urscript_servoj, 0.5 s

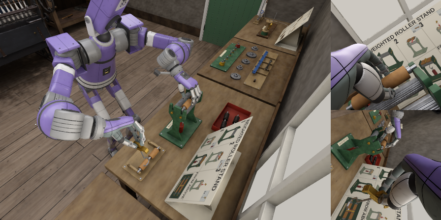R joints 112 36 -35 53 -81 92 87, 661 -239 316, 53 22 -82, -18 97 15, 4, tips 15 36 125, 22 54 126, 4 56 125, -12 49 122. L joints 111 38 -70 113 34 -87 73, 613 101 245, 36 -3 -93, -93 -11 -35, 19, tips 16 -29 125, 22 -65 125, 4 -61 125, -12 -62 122. Torso joints 378. Base. Camera 955 -413 835, -47 49 -73, 70 72 3
servoj([1.9631, 0.6348, -0.6128, 0.9248, -1.4216, 1.6115, 1.5245]) # right
rq_move(244) # right
set_thumb([0.015, 0.036, 0.125]) # right
set_index([0.022, 0.054, 0.126]) # right
set_middle([0.004, 0.056, 0.125]) # right
set_ring([-0.012, 0.049, 0.122]) # right
servoj([1.9433, 0.6705, -1.2163, 1.9639, 0.5927, -1.5219, 1.2740]) # left
rq_move(204) # left
set_thumb([0.016, -0.029, 0.125]) # left
set_index([0.022, -0.065, 0.125]) # left
set_middle([0.004, -0.061, 0.125]) # left
set_ring([-0.012, -0.062, 0.122]) # left
set_torso([0.378])
set_base([0.000, 0.000, 0.0000])

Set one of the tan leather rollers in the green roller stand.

servoj([1.9636, 0.6345, -0.6128, 0.9237, -1.4216, 1.6116, 1.5239]) # right
rq_move(255) # right
set_thumb([0.017, 0.045, 0.122]) # right
set_index([0.020, 0.045, 0.122]) # right
set_middle([0.004, 0.053, 0.124]) # right
set_ring([-0.013, 0.049, 0.122]) # right
servoj([1.9281, 0.6810, -1.2548, 1.9693, 0.5656, -1.4931, 1.3039]) # left
rq_move(199) # left
set_thumb([0.016, -0.028, 0.125]) # left
set_index([0.022, -0.066, 0.125]) # left
set_middle([0.004, -0.062, 0.125]) # left
set_ring([-0.013, -0.064, 0.122]) # left
